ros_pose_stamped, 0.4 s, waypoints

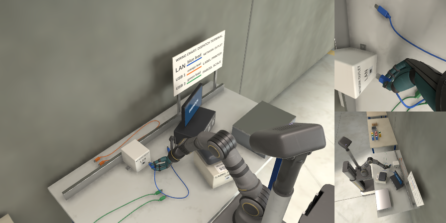R 576 84 66, 62 76 -18, -6 -19 -98, 8, tips 12 30 104, 18 51 105, 4 50 106. Base. Camera -195 674 1219, 57 -52 -64, -70 -71 -4
pose: {position: {x: 0.5756, y: 0.0842, z: 0.0657}, orientation: {x: -0.734, y: 0.232, z: -0.238, w: 0.593}}
gripper: {position: 0.0076}
thumb: {thumb_x: 0.0119, thumb_y: 0.0301, thumb_z: 0.1043}
index: {index_x: 0.0179, index_y: 0.0508, index_z: 0.1052}
middle: {middle_x: 0.0037, middle_y: 0.0498, middle_z: 0.1056}
base: {forward: 0.0000, left: 0.0000, turn_left: 0.000}

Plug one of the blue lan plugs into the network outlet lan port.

pose: {position: {x: 0.5891, y: 0.0919, z: 0.0514}, orientation: {x: -0.697, y: 0.240, z: -0.249, w: 0.629}}
gripper: {position: 0.0000}
thumb: {thumb_x: 0.0149, thumb_y: 0.0431, thumb_z: 0.0993}
index: {index_x: 0.0169, index_y: 0.0418, index_z: 0.1022}
middle: {middle_x: 0.0037, middle_y: 0.0438, middle_z: 0.1026}
base: {forward: 0.0002, left: 0.0001, turn_left: 0.001}
